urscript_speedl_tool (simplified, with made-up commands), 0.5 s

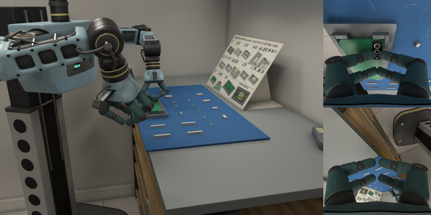R -80 262 637, 15 94 31, -91 0 42, 4, tips 19 -10 109, 19 10 109, -19 9 109, -19 -10 109. L -32 369 1118, 4 97 -26, 98 0 18, 6, tips 19 11 110, 19 -12 110, -19 -6 108, -19 6 108. Base. Camera 401, 0 33 94, 100 1 0

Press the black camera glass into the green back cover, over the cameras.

right: speedl(in_tool([0.000, 0.000, 0.000, 0.00, 0.00, 0.00]), a=5)
right: rq_move(246)
right: set_thumb([0.000, 0.000, 0.000])
right: set_index([0.000, 0.000, 0.000])
right: set_middle([0.000, 0.000, 0.000])
right: set_ring([0.000, 0.000, 0.000])
left: speedl(in_tool([0.001, 0.000, 0.000, 0.00, 0.00, 0.00]), a=5)
left: rq_move(222)
left: set_thumb([0.000, 0.015, 0.004])
left: set_index([0.000, -0.021, 0.010])
left: set_middle([0.000, -0.017, 0.004])
left: set_ring([0.000, 0.017, 0.005])
set_base([0.000, 0.000, 0.000])
